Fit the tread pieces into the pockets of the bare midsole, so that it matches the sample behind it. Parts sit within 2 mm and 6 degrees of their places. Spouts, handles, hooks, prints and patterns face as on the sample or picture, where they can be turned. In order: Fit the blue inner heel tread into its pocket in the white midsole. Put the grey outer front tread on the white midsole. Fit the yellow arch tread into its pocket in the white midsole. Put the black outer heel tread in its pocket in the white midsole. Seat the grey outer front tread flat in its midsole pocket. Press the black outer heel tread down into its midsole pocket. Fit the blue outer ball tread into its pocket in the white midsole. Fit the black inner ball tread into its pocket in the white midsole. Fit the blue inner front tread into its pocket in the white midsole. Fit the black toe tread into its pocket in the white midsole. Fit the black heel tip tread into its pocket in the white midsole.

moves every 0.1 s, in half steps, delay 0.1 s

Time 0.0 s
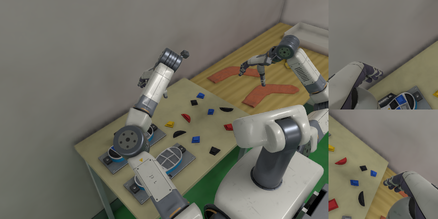C543 R594680490500600500432500573096t515488623i521606624m504606625r487607622l472604602e662687442 L485673468500600500568500427096t515512623i521394624m504394625r487393622l472396602e469655379

hold
Rm500498500
Ri498500500m500481499r500489501l500498501
Ri496500500m500456485r500458494l502476507
Ri495500500m502445462r502437467l506446496
Rm502459456r503450448l507439468
Ri498500500m502483469l505462455
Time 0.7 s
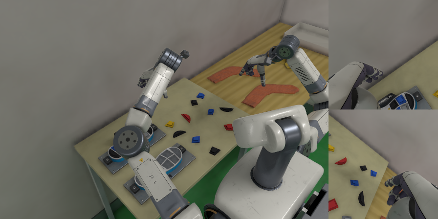C543 R594680490500600500432500573073t515488623i516605624m505547591r489543590l477549597e662687442 L485673468500600500568500427096t515512623i521394624m504394625r487393622l472396602e469655379

Rl501489465
Rm500499494l500500486
Rm500500496r500500495l500501494
hold
R502504504498502501500r500500498
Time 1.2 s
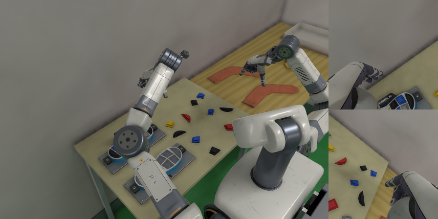C543 R594680490500600500432500573072t515488623i515605624m506544575r490540567l478539561e662687442 L485673468500600500568500427096t515512623i521394624m504394625r487393622l472396602e469655379

R504512507498508501500r500500499
R504522513496514500500e495514503
R506530517494518501500e494520501
R507538523491522500500e489524505
R505546527489524501500e490530503
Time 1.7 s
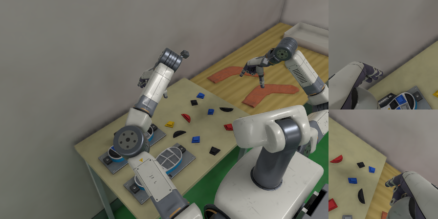C543 R595686493499600495442503581072t515488623i515605624m506544575r490540566l479539560e661691442 L485673468500600500568500427096t515512623i521394624m504394625r487393622l472396602e469655379

R501552529489528501500e487534504
R496558529489530501500e481536507
R490564530488532499500e478542509
R483568529488532499500e470538515
R474568529490534498500e464538518
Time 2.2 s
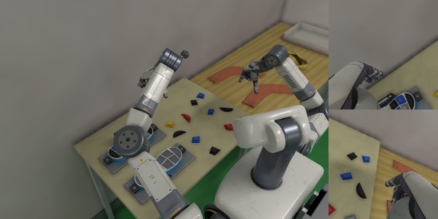C543 R593700500496599486464512593072t515488623i515606624m506544575r490540566l479539560e656700445 L485673468500600500568500427096t515512623i521394624m504394625r487393622l472396602e469655379

R464568527492532497500e459538521
R456562524496530496500e455536522
R448558522497528495500e450534525
R443550520502526495500e448528526
R437542518504524494500e446520527
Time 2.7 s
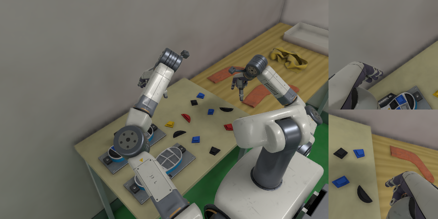C543 R582716506496598483490517598072t515488623i515606624m506544575r490540566l479539560e645709450 L485673468500600500568500427096t515512623i521394624m504394625r487393622l472396602e469655379

R434534515506522495500e444518526
R435524513509518496500e445512525
R437518509511516495500e447510524
R442510509513514494500e454502523
R445504507513512496500e457500522
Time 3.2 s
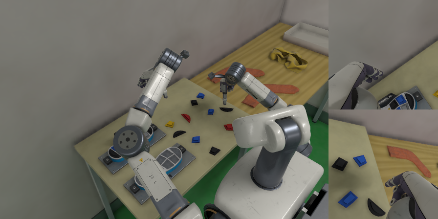C543 R566722509498600491506509599072t515488623i515606624m506544575r490540566l479539560e631711457 L485673468500600500568500427096t515512623i521394624m504394625r487393622l472396602e469655379

R452500506513508498500e466496517
R462498504511506499500e471498513
R470498504508506498500e476496510
R480498501506504499500
R489498501
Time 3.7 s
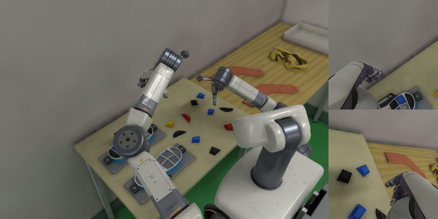C543 R557721511500600500513500599072t515488623i515606624m506544575r490540566l479539560e624710460 L485673468500600500568500427096t515512623i521394624m504394625r487393622l472396602e469655379

hold
R500500500500500500500
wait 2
R500502500t500503501i500497501 L496500491
R500506500t500512501i500489501 L489500479e478492482
R500510500i500489501 L478500460e456490462
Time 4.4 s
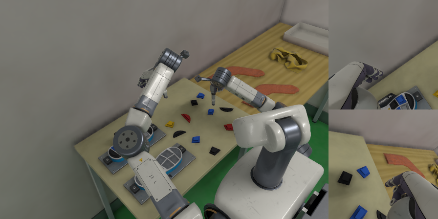C543 R557722511500600500513500599069t515489624i515604624m506544575r490540566l479539560e624711460 L485673467500600500568500427096t515512623i521394624m504394625r487393622l472396602e467655377

R500512500t500512500i500487500 L468498440e444492452
R500516500t500511500i500487500 L458500420e431502438
R500520500t500513500i500487500 L450500409e427492421
R500524500t500513500i500487500 L445500400e425490408
R499526498t500511500i500495500 L447500399e432502409
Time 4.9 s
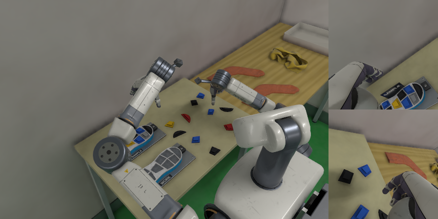C543 R557726511500600500513500599037t515510624i515581625m506544575r490540566l479539560e625713459 L475673449500600501568501427096t515512623i521394624m504394625r487393622l472396602e450653360

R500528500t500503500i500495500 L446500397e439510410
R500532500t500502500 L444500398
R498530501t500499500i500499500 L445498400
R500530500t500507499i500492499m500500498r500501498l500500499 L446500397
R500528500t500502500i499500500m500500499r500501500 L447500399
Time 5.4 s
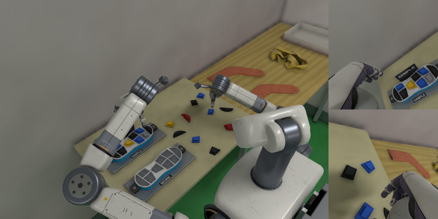C543 R556733511500600500513500599028t515517624i516575625m506544574r490540566l479539560e626715457 L462673423500600501568501427096t515512623i521394624m504394625r487393622l472396602e437657336

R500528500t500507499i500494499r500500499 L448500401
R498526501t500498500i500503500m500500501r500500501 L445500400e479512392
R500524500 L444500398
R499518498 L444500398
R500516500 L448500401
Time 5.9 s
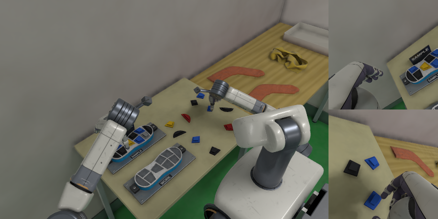C543 R556739511500600500513500599024t515519624i515574625m506544574r490540566l478539559e627717455 L448673398500600500568500427096t515512623i521394624m504394625r487393622l472396602e432661309

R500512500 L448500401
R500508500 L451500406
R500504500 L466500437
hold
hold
